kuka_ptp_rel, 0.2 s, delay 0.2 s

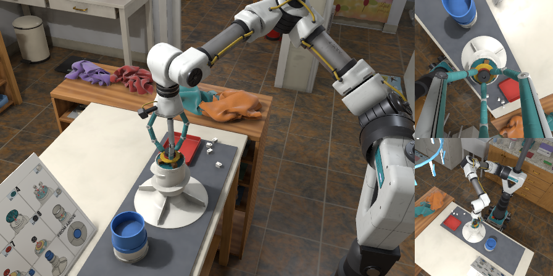R joints 128 27 -120 97 121 -76 124, 599 -107 220, 0 0 -100, 41 -91 0, 35, tips 0 -24 200, 20 12 199, -21 12 199. Torso joints 349. Base. Camera 322 717 979, 15 -76 -63, -97 -23 4

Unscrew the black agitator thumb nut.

PTP_REL {A1 0.25, A2 -0.20, A3 -0.39, A4 0.00, A5 0.30, A6 0.36, A7 4.54}
GRIP(34.9)
